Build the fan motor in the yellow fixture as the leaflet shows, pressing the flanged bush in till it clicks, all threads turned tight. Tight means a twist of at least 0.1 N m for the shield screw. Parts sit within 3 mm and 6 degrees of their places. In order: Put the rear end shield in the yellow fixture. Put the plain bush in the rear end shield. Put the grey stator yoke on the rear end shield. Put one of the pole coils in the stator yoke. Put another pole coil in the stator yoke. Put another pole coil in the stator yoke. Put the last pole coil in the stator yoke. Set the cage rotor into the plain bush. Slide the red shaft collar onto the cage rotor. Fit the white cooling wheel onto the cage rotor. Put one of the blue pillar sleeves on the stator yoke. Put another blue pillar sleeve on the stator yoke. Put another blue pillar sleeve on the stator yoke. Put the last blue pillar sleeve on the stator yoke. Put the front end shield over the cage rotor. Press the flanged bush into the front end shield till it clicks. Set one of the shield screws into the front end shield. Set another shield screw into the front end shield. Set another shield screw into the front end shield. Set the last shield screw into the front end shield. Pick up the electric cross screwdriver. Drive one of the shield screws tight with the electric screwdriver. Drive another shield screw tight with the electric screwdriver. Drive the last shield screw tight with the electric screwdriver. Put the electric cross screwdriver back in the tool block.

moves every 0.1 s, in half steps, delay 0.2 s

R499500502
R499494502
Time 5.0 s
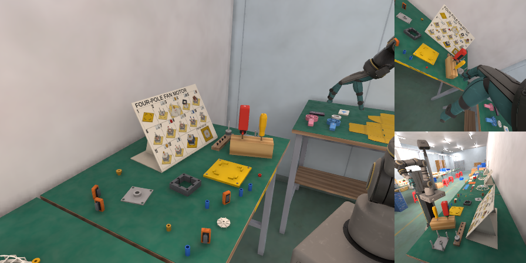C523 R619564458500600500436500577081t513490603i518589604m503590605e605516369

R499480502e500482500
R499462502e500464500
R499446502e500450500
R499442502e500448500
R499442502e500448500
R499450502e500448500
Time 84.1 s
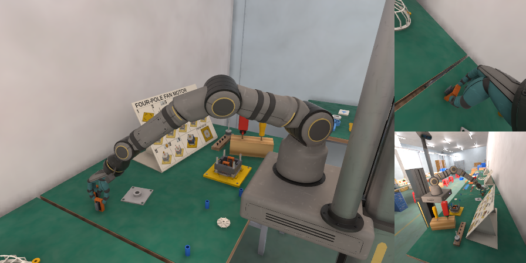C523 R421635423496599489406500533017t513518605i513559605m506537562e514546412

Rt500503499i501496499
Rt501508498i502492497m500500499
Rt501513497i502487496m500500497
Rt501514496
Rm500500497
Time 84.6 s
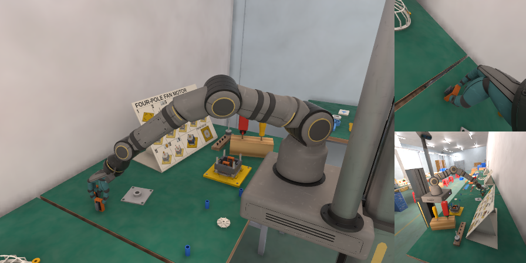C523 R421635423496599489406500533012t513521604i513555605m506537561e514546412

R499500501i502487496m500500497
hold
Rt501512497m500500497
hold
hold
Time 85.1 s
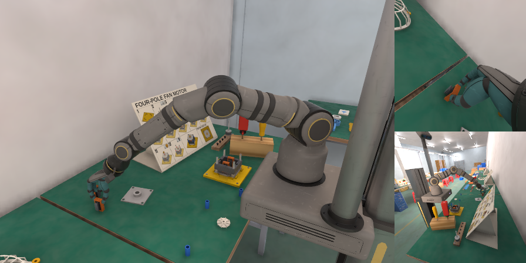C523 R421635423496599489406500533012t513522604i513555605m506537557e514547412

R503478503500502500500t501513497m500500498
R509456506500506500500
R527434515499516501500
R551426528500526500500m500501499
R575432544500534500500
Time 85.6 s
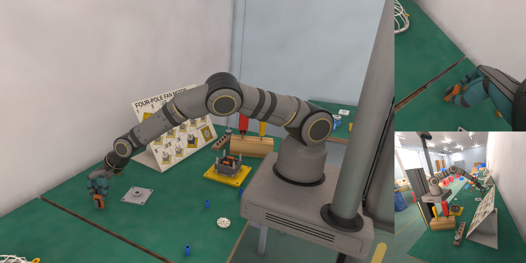C523 R422629424495599489407500537012t513522604i513555605m506537554e516542410

R591444553500540500500
R599460559500544500500
R599470559499546499500
R596480556499546499500
R592486555499546499500
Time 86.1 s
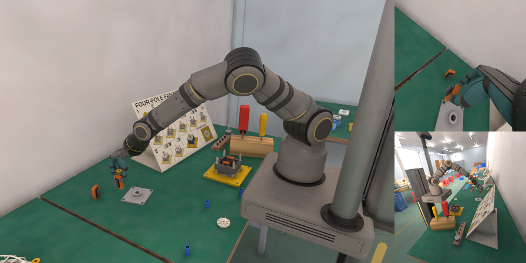C523 R441618434491599490421499562012t513522604i513555605m506538553e527527402

R591488553501546499500
R586488552501546499500
R585488551501546499500
R584490549500546500500e527512450
R584490549501546499500e524516453
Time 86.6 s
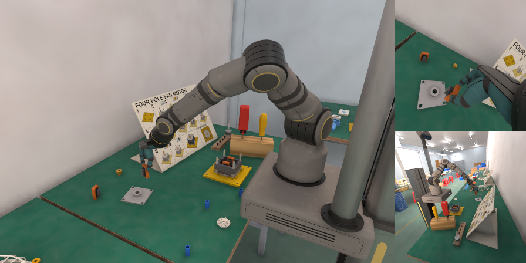C523 R460615445489599493447500585012t513522604i513555605m506538553e535525392

R584490549501544499500e521518456
R582488551501544499500
R582490551500546500500
R584490549500546500500
R584490549500546500500
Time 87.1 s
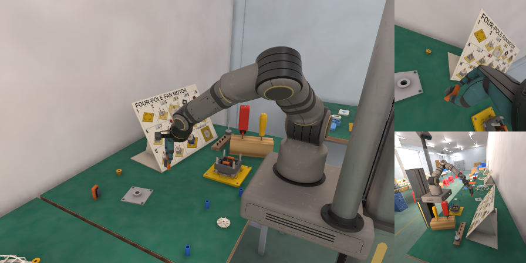C523 R478613456487599497478500597012t513522604i513555605m506538553e540527384

R585488551501544499500
R585488551501544499500
R588488554501544499500
R592490555499546499500
R598490558499546499500
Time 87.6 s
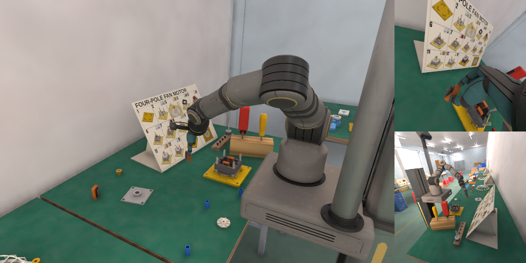C523 R497611466486599502511500599012t513522604i513555605m506538553e541530380

R603492561500544500500
R605498562501542499500
R602508559501538499500
R579526548500530500500t502513497
R554544534500520500500
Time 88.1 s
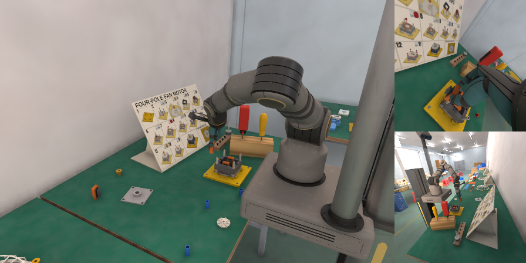C523 R519610479488599506543500590012t513522604i513555605m506538553e537530384

R528550517500512500500
R513546507
R503528503
hold
R499502501
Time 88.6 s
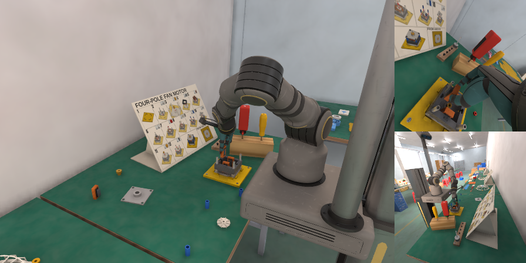C523 R526619483488599507551500586012t514522604i513555605m506538553e530532390

hold
hold
R501498499501498499500
R504498496501494499500
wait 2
R501498501
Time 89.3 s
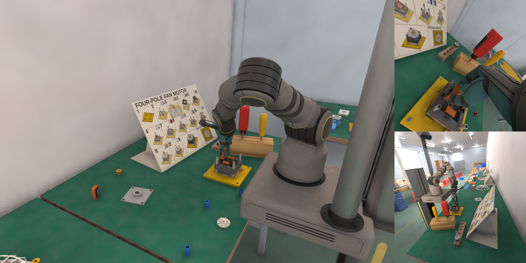C523 R526619483488599507550499587012t514522604i513555605m506538553e531531389

hold
hold
R501504501
R501510501501500501500
R501516501
R503516500
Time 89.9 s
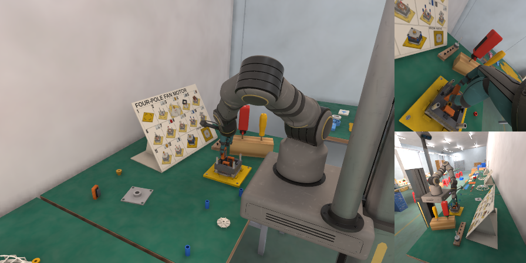C523 R527620482488599507549499587012t514522604i513555605m506538553e531531390

R501516501
R501514501499500501500
R499510504
R497506503
R497506503
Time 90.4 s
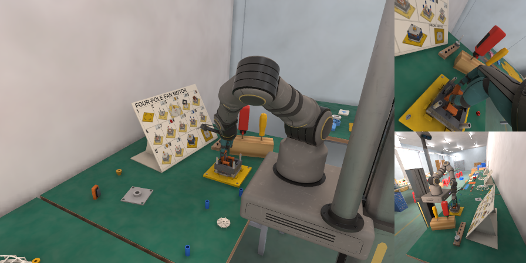C523 R527623482487599508549500587012t514522604i513555605m506538553e530531391

R499506501
R500506503
R500506503
R500506503
hold
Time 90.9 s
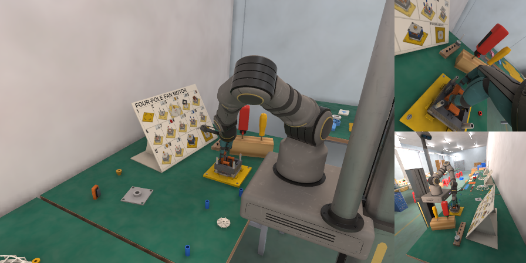C523 R526624483487599508549500587012t514522604i513555605m506538553e529532392

R500502500
R500502500
hold
R500500503
hold
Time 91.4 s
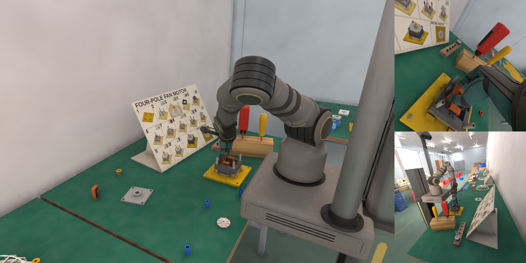C523 R526625482487599508549500587012t514522604i513555605m506538553e528532393

R500500503
R500506500
R500514500
R501520501i501488497
R500520503
R500518503
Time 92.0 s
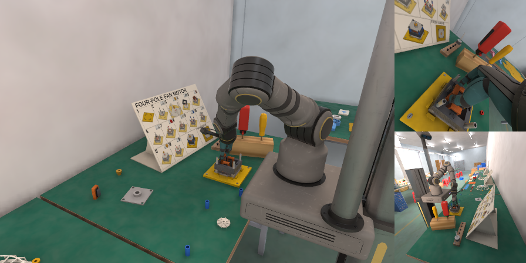C523 R526627482487599508549500587012t514522604i513555605m506538553e527532394

R499514501
R500510503
Rt501510497i502490497
Rt500503499i500497499
Rt500499500i500501500
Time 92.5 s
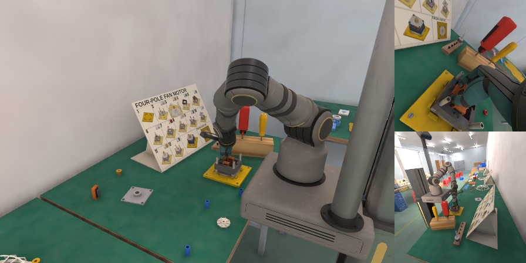C523 R526630483487599508549500587012t513522604i512556605m506538553e526533396

Rt500499500
Rt500498500i500502500
Rt500498500i500502500
Rt500496500i500505500m500500501
R500500500m500499505
Rt500498500m500498506
Rm500499506
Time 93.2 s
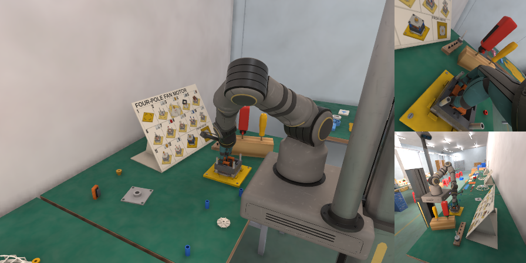C523 R526630483487599508549500587020t513517604i512561605m506537554e526533396

Rm499500505
hold
hold
R501480501t499497500i500503500m500500501
R501460501
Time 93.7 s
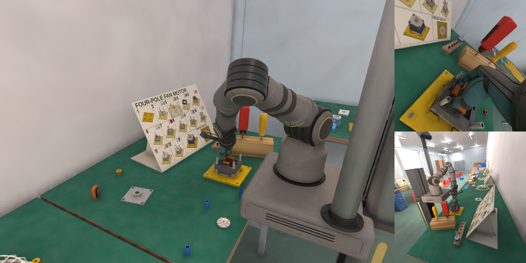C523 R526630483487599508549500587021t513516604i512563605m505536562e526533395

R500438503t500497500
R499430501
R499436501
R500452500
R500472503
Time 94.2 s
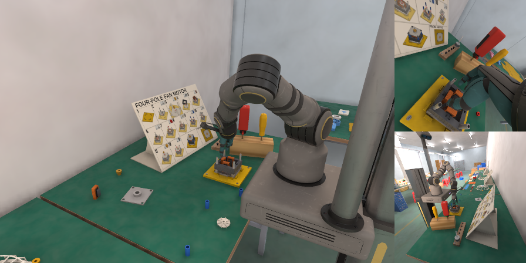C523 R526618482487599507549500587025t513513604i512565605m505536562e532530390

hold
R500496503
hold
hold
B504500500
B515500499
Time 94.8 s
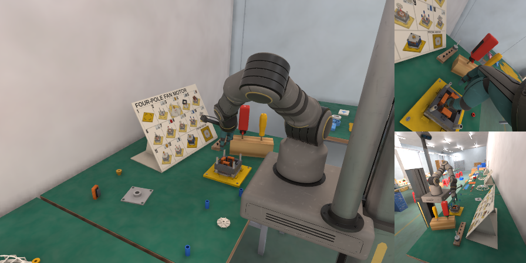C523 R526615483487599508549500587025t513513604i512565605m505536562e533530388

B527500499
B530499499
B520499499
hold
hold
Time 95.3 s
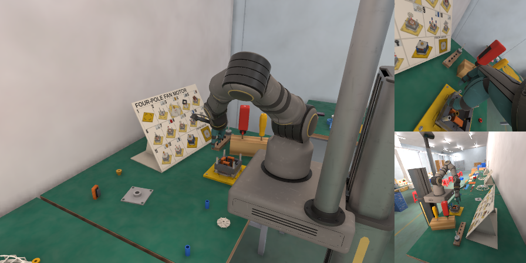C523 R517615489488599507549500587025t513513604i512565605m505536562e524530394

hold
hold
R496500501
R480502492500498500500
R459504479501496501500
